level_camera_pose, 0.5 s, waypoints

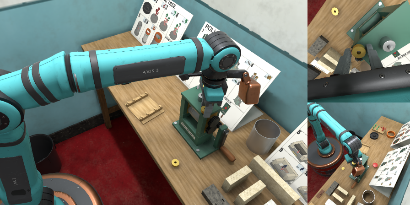R 169 577 506, 0 100 0, -2 0 100, 35. Camera 800, 0 73 68, 100 0 0
R542644377500600500498500600035

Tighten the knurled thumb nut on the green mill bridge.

R542644377500600500404500527035
